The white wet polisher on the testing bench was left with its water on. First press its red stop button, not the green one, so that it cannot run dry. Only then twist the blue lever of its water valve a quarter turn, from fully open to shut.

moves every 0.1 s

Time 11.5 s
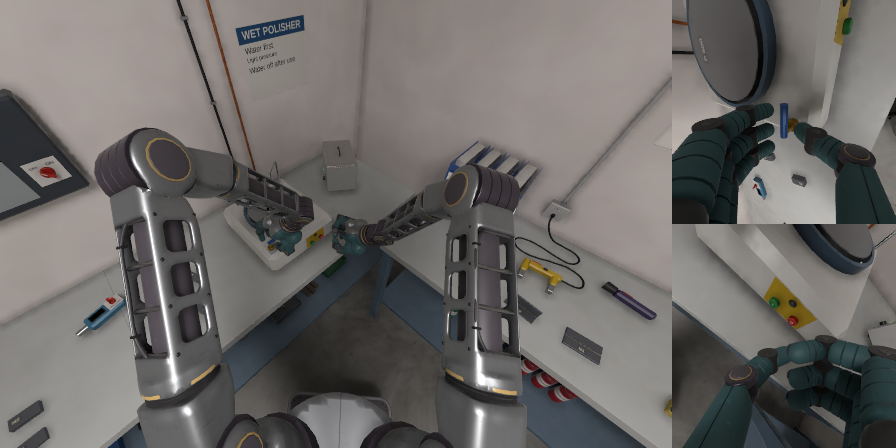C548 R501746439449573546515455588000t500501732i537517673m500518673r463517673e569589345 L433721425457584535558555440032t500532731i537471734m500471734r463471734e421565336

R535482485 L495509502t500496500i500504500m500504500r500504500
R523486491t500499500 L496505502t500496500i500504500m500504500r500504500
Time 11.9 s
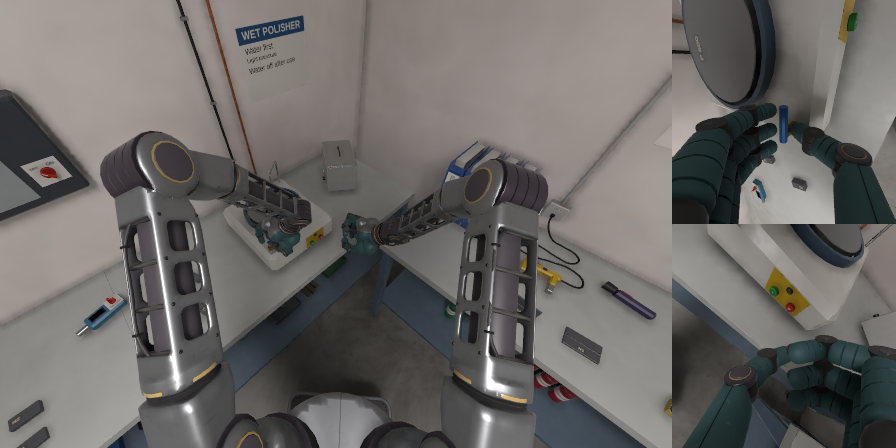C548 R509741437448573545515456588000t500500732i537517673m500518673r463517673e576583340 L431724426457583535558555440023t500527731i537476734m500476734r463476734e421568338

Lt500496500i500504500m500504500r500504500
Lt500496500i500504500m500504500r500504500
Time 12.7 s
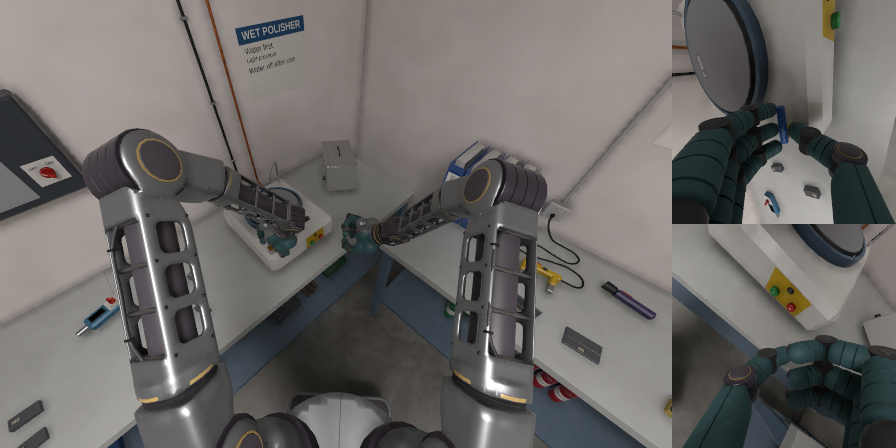C548 R509741437448573544514456589000t500500732i537517673m500518673r463517673e576583340 L432723425464583543545556430015t500523731i537475736m500479735r463485734e418565334

L500499493500520499500r500505500
L501499493500520499500r500505500
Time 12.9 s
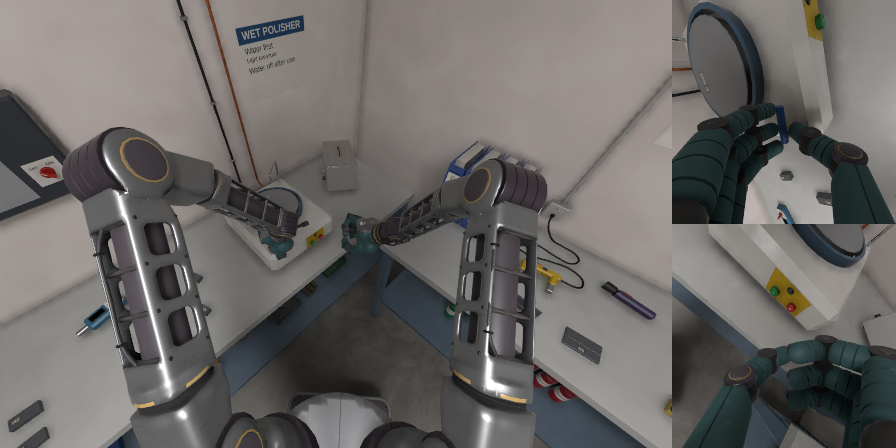C548 R509741437448573544514456589000t500500732i537517673m500518673r463517673e576583340 L432723424471583548535556425016t500523731i537475736m500479735r463488734e415563331

L500499493500520499500t500498500m500502499r500501500
L500499493500521500500t500490497i500510497m500506498r500503498e478497487
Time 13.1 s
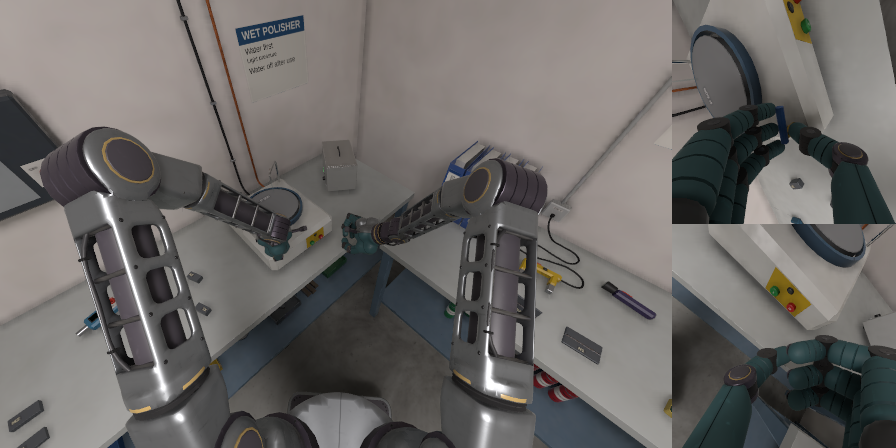C548 R509741437448573544514456589000t500500732i537517673m500518673r463517673e576583340 L432723424479583552523556420015t500522731i537474736m500479735r463489734e411561328

L499499493499521500500t500483493i500514495m500511496r500506496
L499499493499520499500t500481492i500516494m500512496r500508496
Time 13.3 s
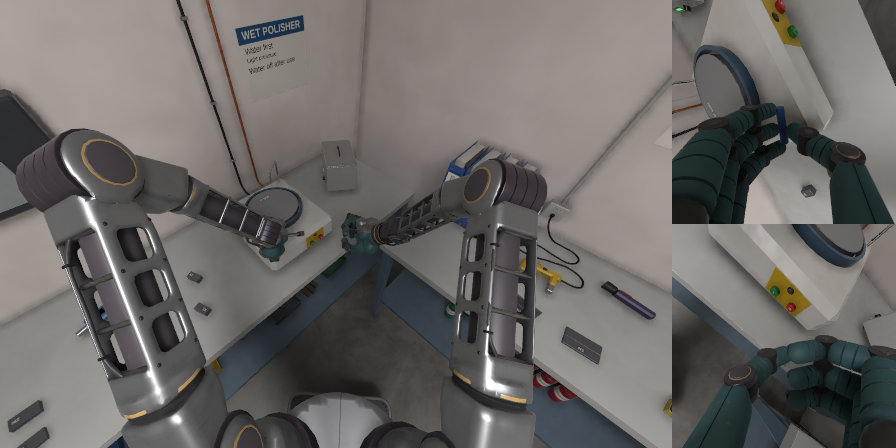C548 R509741437448573544514456589000t500500732i537517673m500518673r463517673e576583340 L432723423486583554511556418010t500518730i537477735m500480734r463493732e406560325

L498499494500520499500i500516494m500513495r500507497
L497499494500521500500r500504499
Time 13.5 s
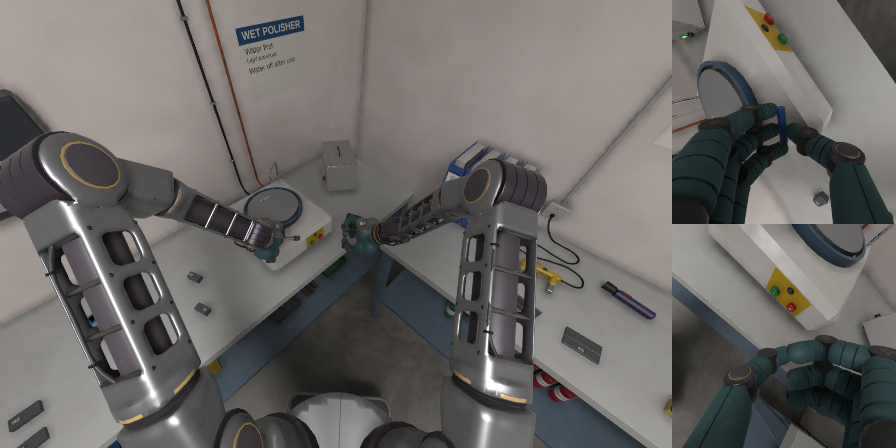C548 R509741437448573544514456589000t500500732i537517673m500518673r463517673e576583340 L432723422495583556499556417009t500518730i537478735m500480734r463497730e402559322

L497499495500521500500r500502500
L497499495499520500500m500513495
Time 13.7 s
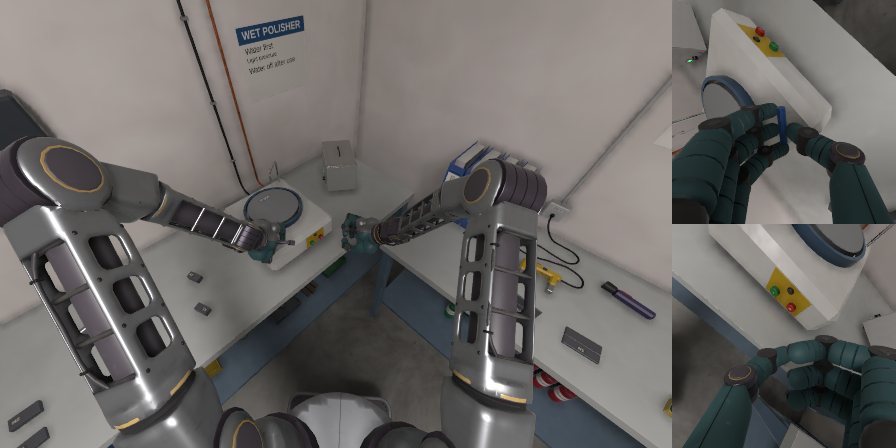C548 R509741437448573544514456589000t500500732i537517673m500518673r463517673e576583340 L432723421504583556486556418009t500517730i537478735m500480734r463498731e397559319

L497499495499520500500
L497499496500520500500
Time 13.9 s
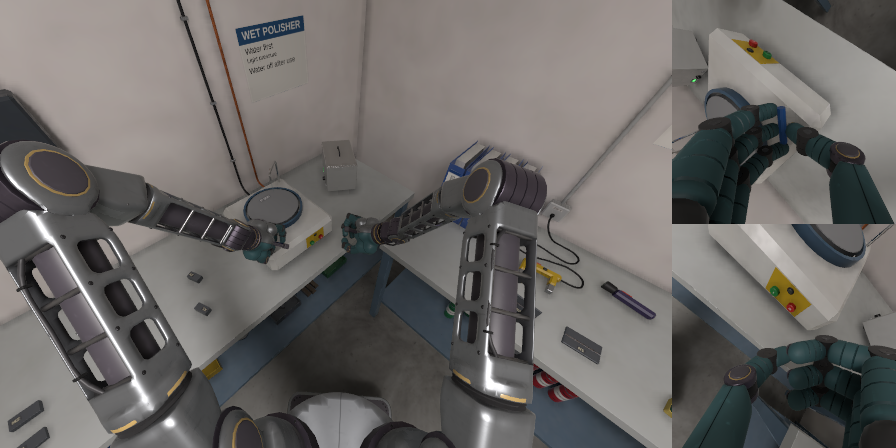C548 R509741437448573544514456589000t500500732i537517673m500518673r463517673e576583340 L431723421512583554474555421009t500517730i537478735m500480734r463498731e394559316

L497499496500520500500
L497499496500520500500
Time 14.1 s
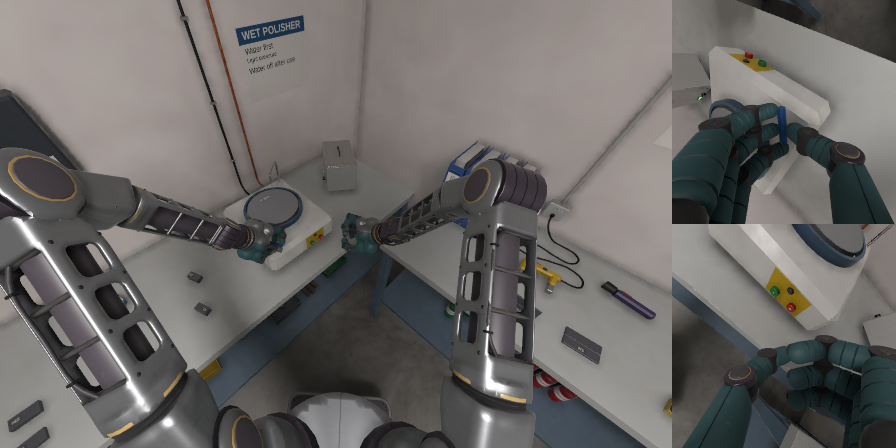C548 R509741437448573544514456589000t500500732i537517673m500518673r463517673e576583340 L431723420520583552463555425009t500517730i537478735m500480734r463498731e390560314

L497499497501520500500
L497499497501520500500
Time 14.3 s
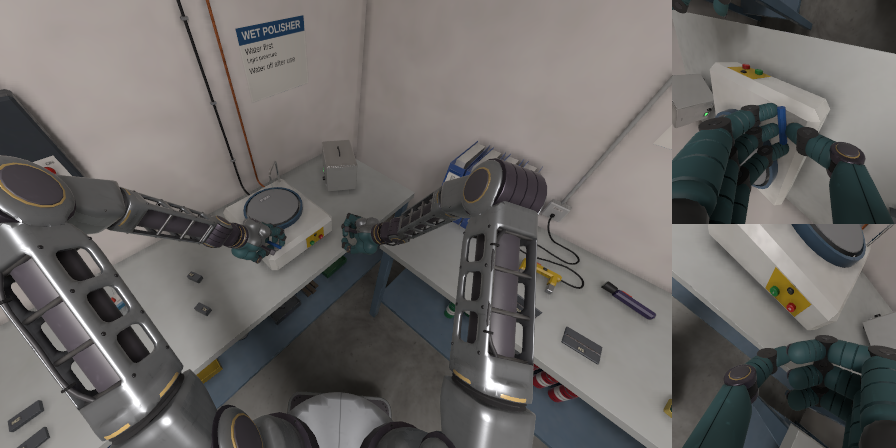C548 R509741437448573544514456589000t500500732i537517673m500518673r463517673e576583340 L430723420528583548453556432009t500517730i537478735m500480734r463498731e385562312

L497499497501521500500
L497499498501520501500e489514504
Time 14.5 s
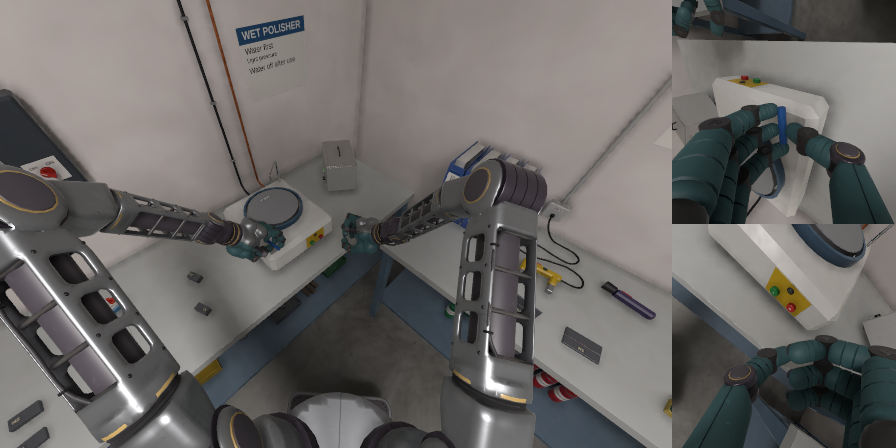C548 R509741437449573545514456589000t500500732i537517673m500518673r463517673e576583340 L429723419535583544443556440009t500517730i537478735m500480734r463497731e381565311

L498499498501518501500
L498499498500515500500t500484493i500513496m500514495
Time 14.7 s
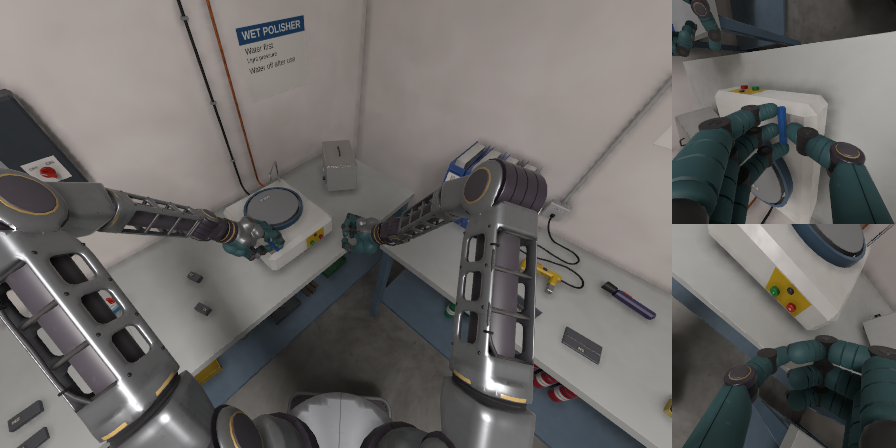C548 R509741437449573545514456589000t500500732i537517673m500518673r463517673e576583340 L429723419540583539435556448009t500517730i537478735m500480734r463498731e380567312

L499499498500510500500
hold
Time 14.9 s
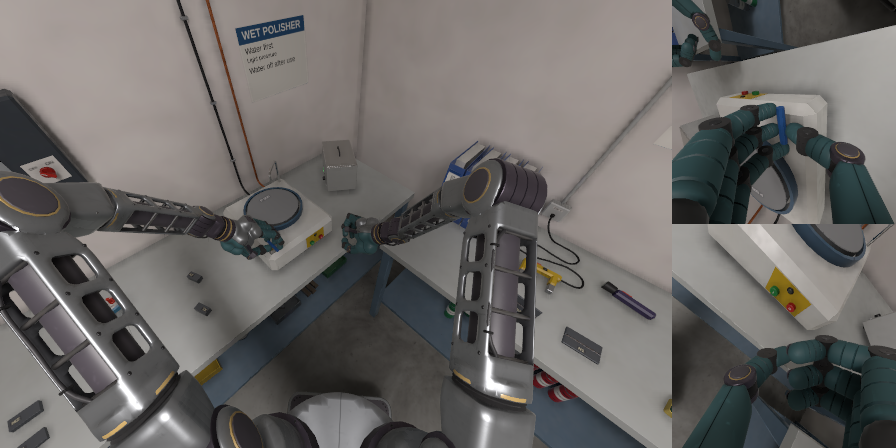C548 R509741437449573544514456589000t500500732i537517673m500518673r463517673e576583340 L429723419543583536433556451009t500517730i537476736m500480734r463498730e379569312

hold
L500496496501496501500t500487494i500513495m500511496r500499500
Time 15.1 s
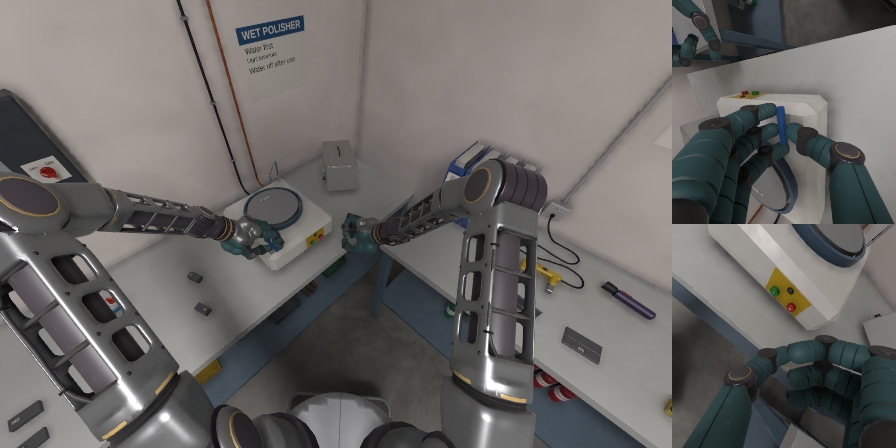C548 R509741437448573545514456589000t500500732i537517673m500518673r463517673e576583340 L429723419542583537433556451009t500517730i537477736m500480734r463498730e378569312

L499491494501492501500t500495498i500505499m500504499
L494480489t500501500i500499500m500500499
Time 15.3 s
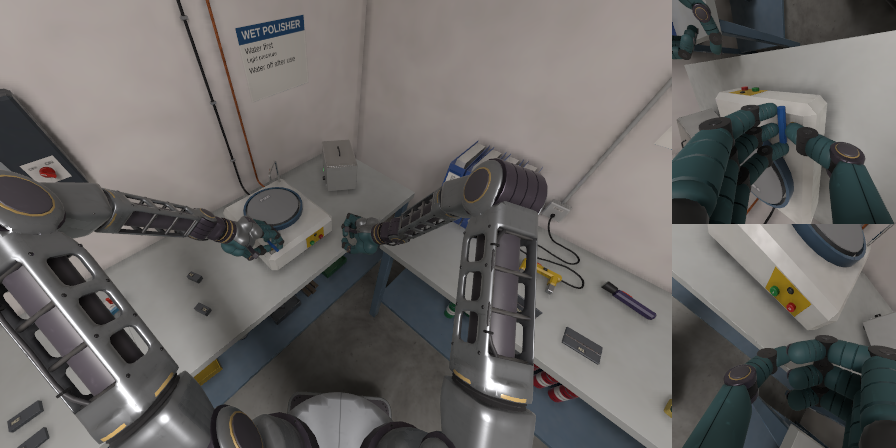C548 R509741436448573544514456589000t500500732i537517673m500518673r463517673e576583340 L428722417539583540436556447008t500516730i537478736m500480735r463497731e379567310

L488469484t500502500i500498500m500499500r500499500
L483462482500500500500t500506501i500495500m500496500r500494501
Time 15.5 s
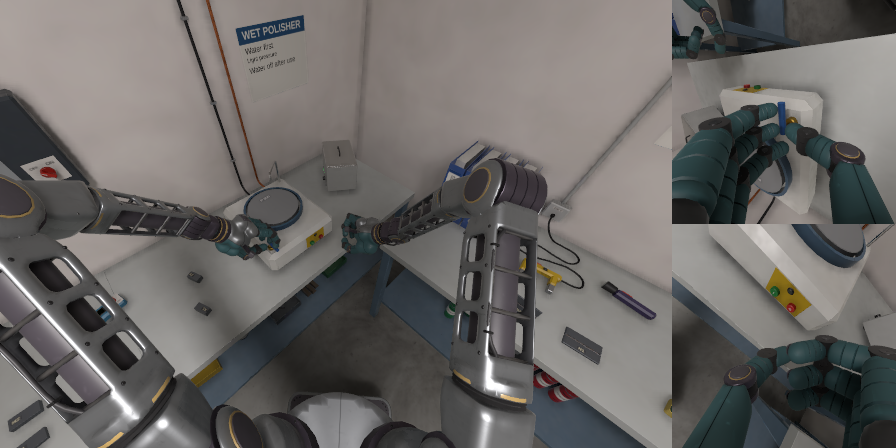C548 R509741437448573544514456589000t500500732i537517673m500518673r463517673e576583340 L425715414539583540436556447009t500517730i537476736m500480734r463497731e379562306

L483462482t500512502i500492500m500490501r500480503
R501499499 L486467486t500517502i500489499m500486500r500481502
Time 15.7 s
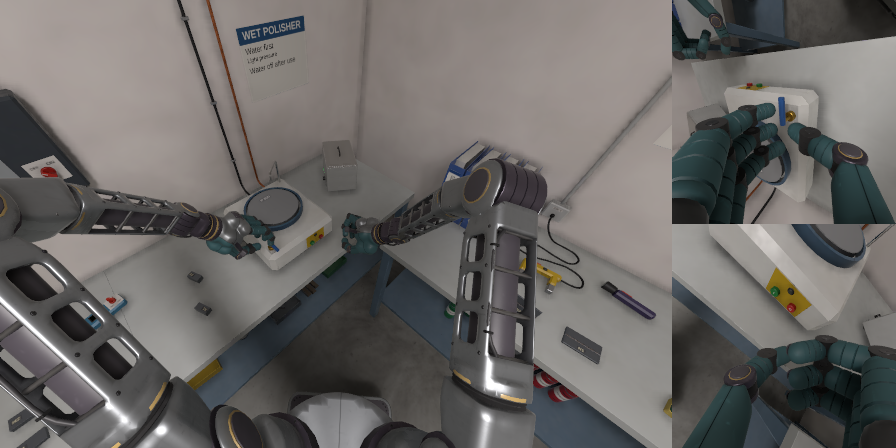C548 R510741437448573544514456589000t500500732i537517673m500518673r463517673e576583340 L421707411538583541436556447021t500524731i537472735m500474735r463486732e381556299

L491476490t500520501i500485499m500483500r500480502
L495487495t500521501i500483500m500482500r500479502
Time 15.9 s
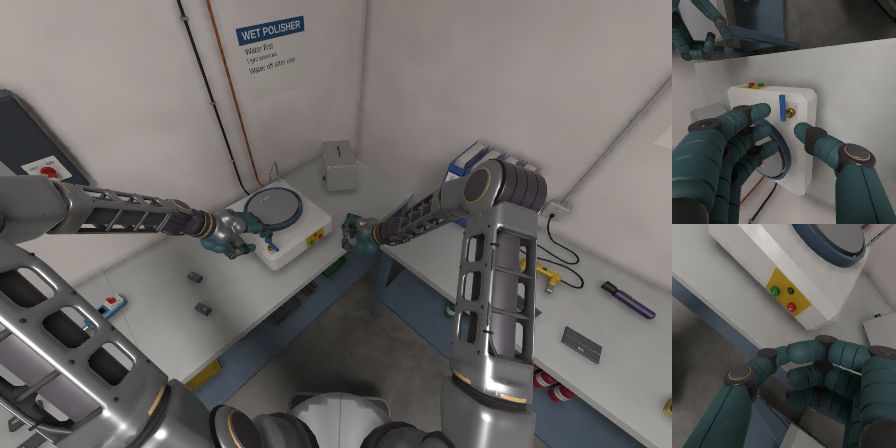C548 R509741437448573544514456589000t500500732i537517673m500518673r463517673e576583341 L419703409539583540436556447043t500535732i537463735m500464734r463475733e382553295

Lt500514500i500489500m500488500r500479502
L500497500i500496500m500495500
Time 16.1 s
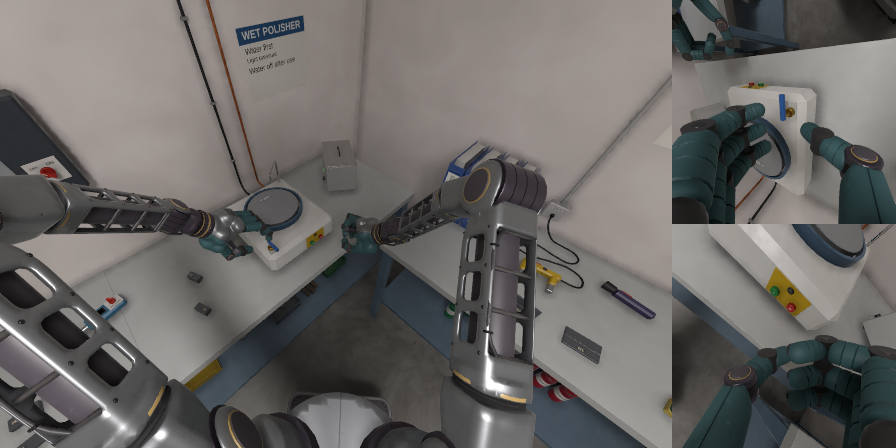C548 R509741437448573544514456589000t500500732i537517673m500518673r463517673e576583340 L419703409539583540436556447060t500545732i537455735m500456735r463461735e382552294

Lr500492500
hold
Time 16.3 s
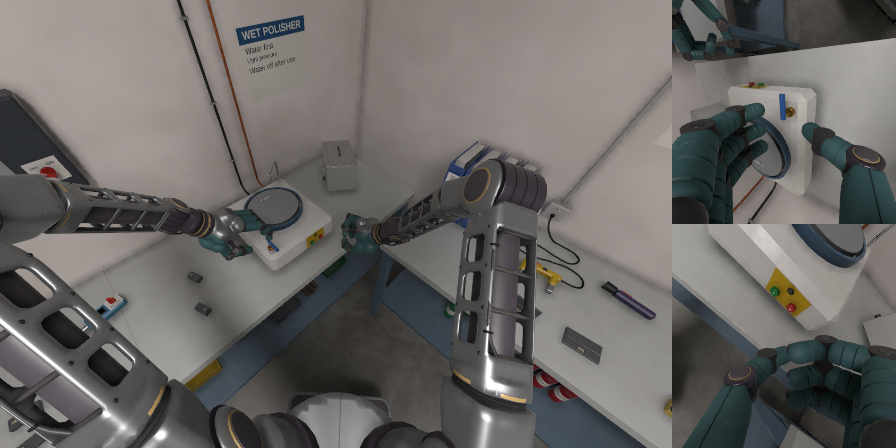C548 R509741437448573544514456589000t500500732i537517673m500518673r463517673e576583340 L419703409539583540436556446062t500546732i537456735m500456735r463457735e382552294

hold
hold
L502498498
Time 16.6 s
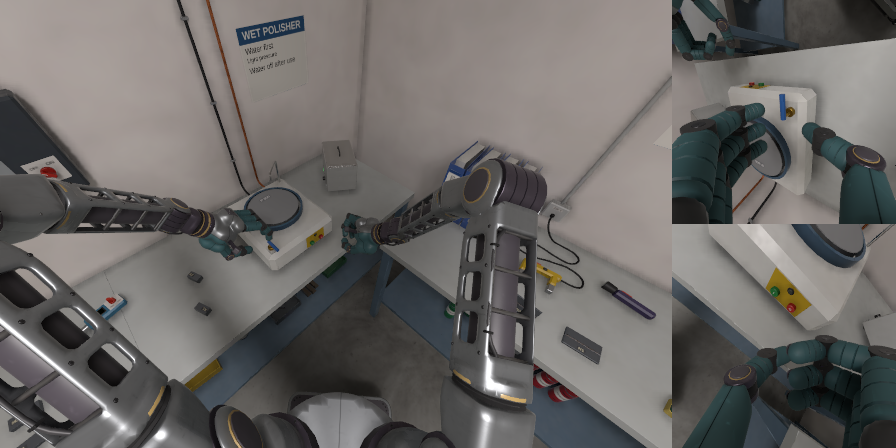C548 R509741437448573545514456589000t500500732i537517673m500518673r463517673e576583340 L419703409539583540436556446062t500546732i537456735m500456735r463456735e382552294

hold
hold
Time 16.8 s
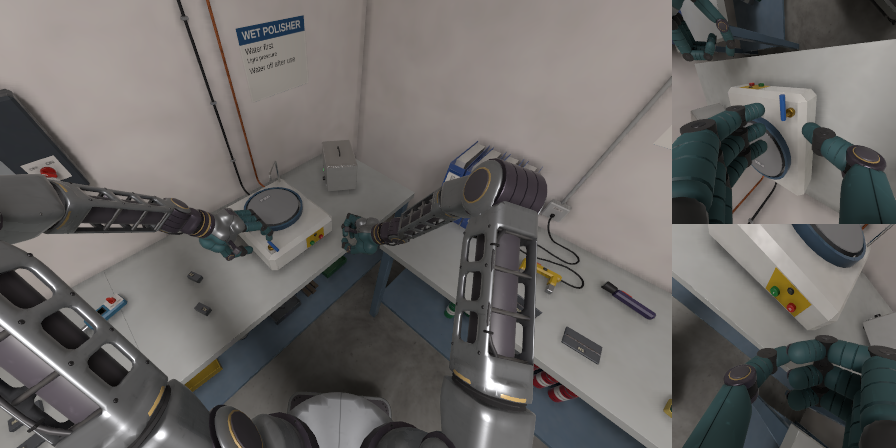C548 R509741437448573545514456589000t500500732i537517673m500518673r463517673e576583340 L419703409539583540436556446062t500546732i537456735m500456735r463456735e382552294

hold
hold
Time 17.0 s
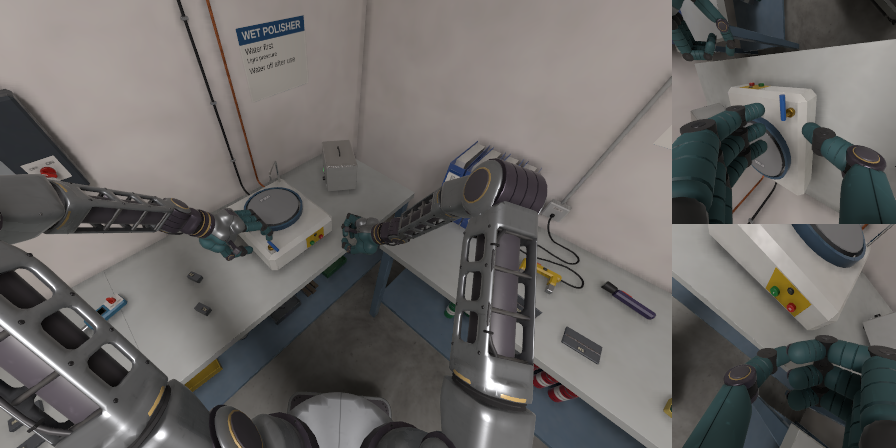C548 R509741437448573545514456589000t500500732i537517673m500518673r463517673e576583340 L419703409539583540436556446062t500546732i537456735m500456735r463456735e382552294

hold
L501498499
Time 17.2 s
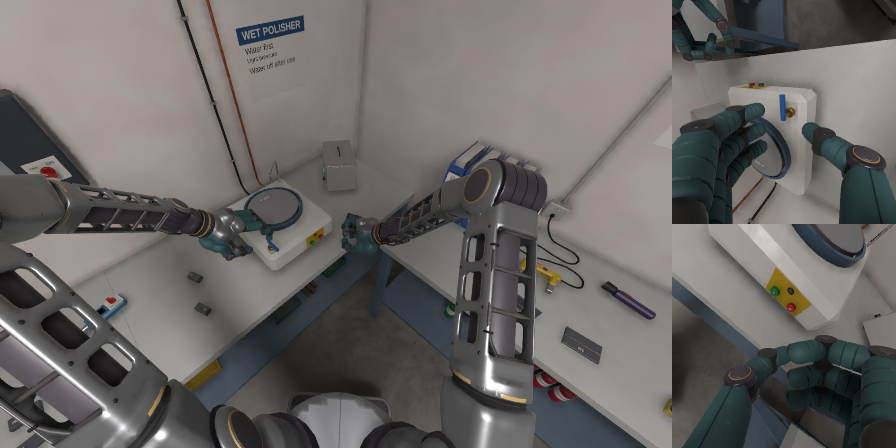C548 R509741437448573545514456589000t500500732i537517673m500518673r463517673e576583340 L419703409539583540436556446062t500546732i537456735m500456735r463456735e382552294

hold
hold
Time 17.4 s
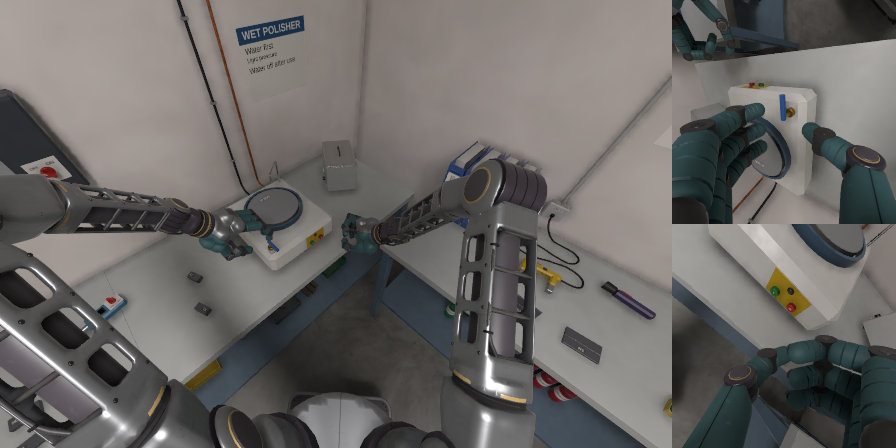C548 R509741437448573545514456589000t500500732i537517673m500518673r463517673e576583340 L419703409539583540436556446062t500546732i537456735m500456735r463456735e382552294

hold
hold
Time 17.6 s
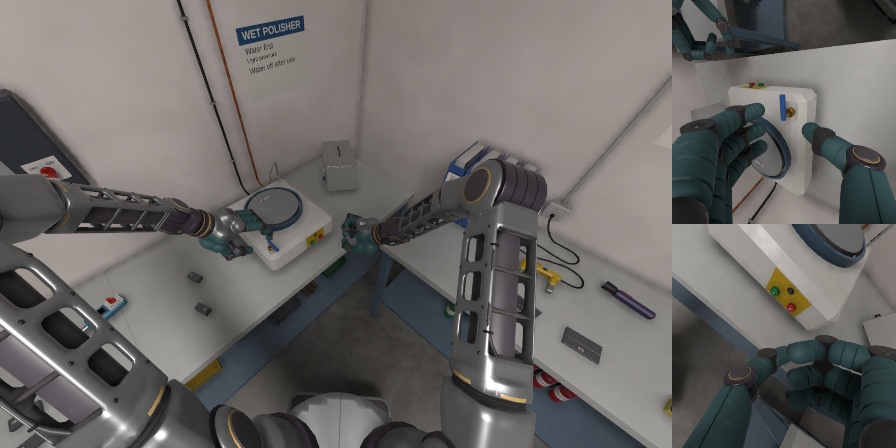C548 R509741437448573545514456589000t500500732i537517673m500518673r463517673e576583340 L419703409539583540436556446062t500546732i537456735m500456735r463456735e382552294

done
